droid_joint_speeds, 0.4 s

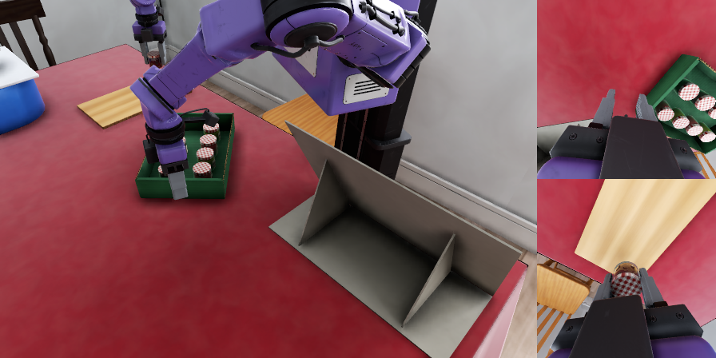R joints 159 56 -21 99 -40 -55 -60, 406 -542 100, 1 0 -100, 93 -36 1, 46. L joints 127 28 38 112 -50 -60 77, 451 147 121, 0 0 -100, 0 -100 0, 40. Torso joints 740. Base. Camera 481 763 649, -26 -71 -66, -94 35 0

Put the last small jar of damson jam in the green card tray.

[-0.14, -0.52, 0.20, 0.60, -0.01, 0.45, 0.42, 0.62, 0.01, 0.00, 0.00, 0.01, -0.01, 0.00, 0.01, 0.57, 0.000, 0.000, 0.000, 0.000]
